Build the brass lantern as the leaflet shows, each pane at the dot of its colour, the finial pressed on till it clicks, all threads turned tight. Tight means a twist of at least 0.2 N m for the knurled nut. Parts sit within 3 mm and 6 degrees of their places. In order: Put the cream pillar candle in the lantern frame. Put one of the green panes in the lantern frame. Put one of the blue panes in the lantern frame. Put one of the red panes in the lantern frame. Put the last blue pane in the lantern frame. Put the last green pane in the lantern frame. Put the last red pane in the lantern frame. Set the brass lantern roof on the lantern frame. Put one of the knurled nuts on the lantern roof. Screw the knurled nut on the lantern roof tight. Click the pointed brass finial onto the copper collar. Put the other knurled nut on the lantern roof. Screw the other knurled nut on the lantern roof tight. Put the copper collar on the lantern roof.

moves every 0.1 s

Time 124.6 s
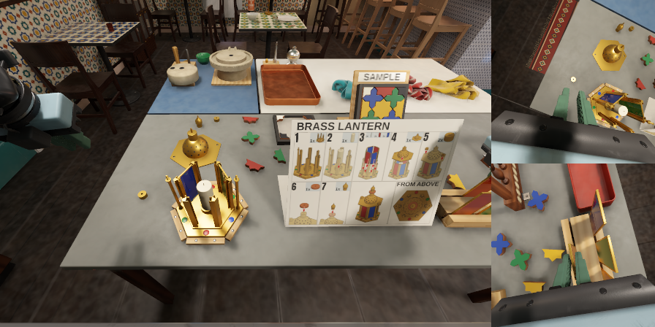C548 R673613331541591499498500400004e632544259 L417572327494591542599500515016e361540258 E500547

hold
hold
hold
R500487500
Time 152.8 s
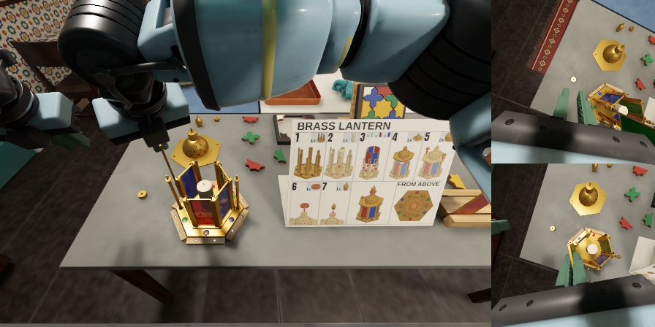C548 R459569321482592535588499548003e546515293 L417572327494591542599500515016e361540258 E500547

R500517501
hold
hold
hold
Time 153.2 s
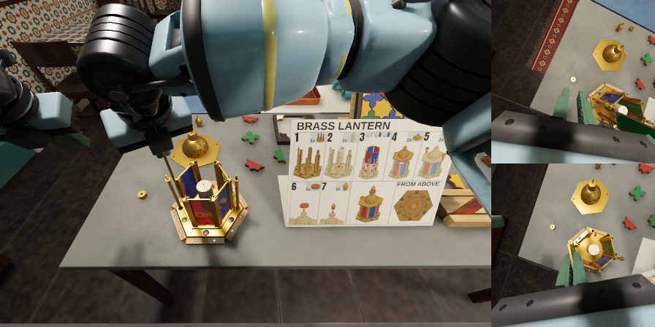C548 R460572321481592534587500549003e547517294 L417572327494591542599500515016e361540258 E500547

R501507503
R502514504500501500500
R502515503
R501513501
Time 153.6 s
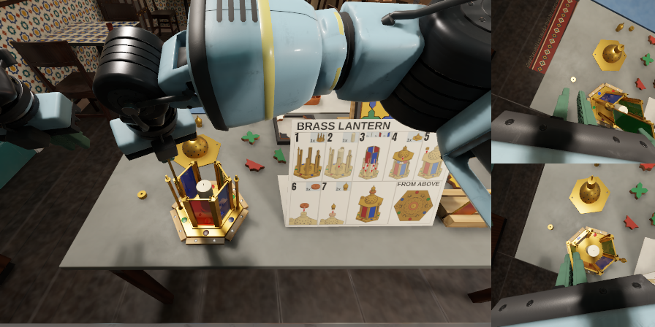C548 R460577322481592534588500548003e547520294 L417572327494591542599500515016e361540258 E500547

R500516500
R499521500
R499529500e497510502
R500536501
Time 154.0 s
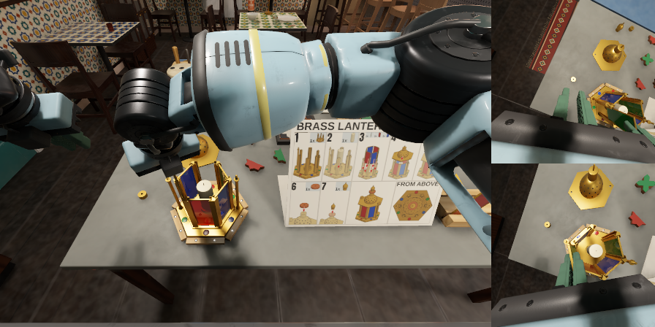C548 R460587322481592534588500548003e546524296 L417572327494591542599500515016e361540258 E500547

R500538501
R500539501
R500533501
R500528501
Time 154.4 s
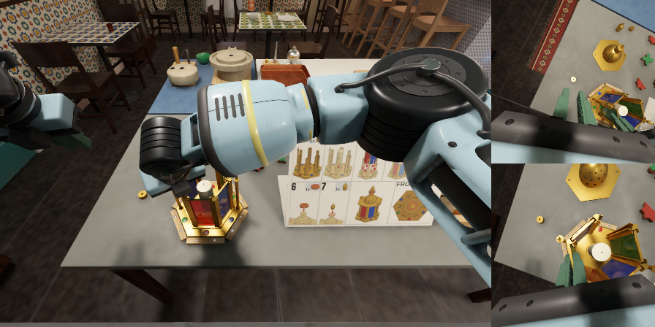C548 R460605322481592534588500548003e545533297 L417573327494591542599500515016e361540258 E500547

R500521501
R500514501
R500507501
hold
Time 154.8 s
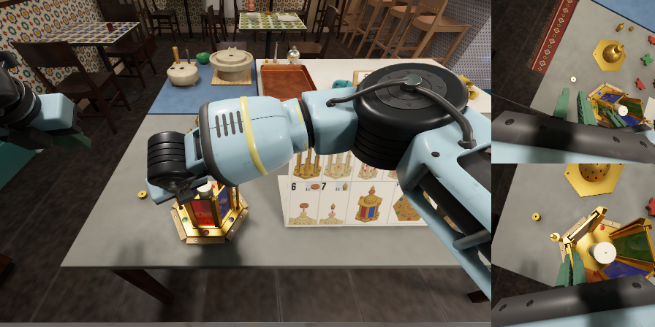C548 R460610322481592534588500548003e544537298 L417573327494591542599500515016e361540258 E500547

hold
R500500500500501500513
hold
hold
R500500500
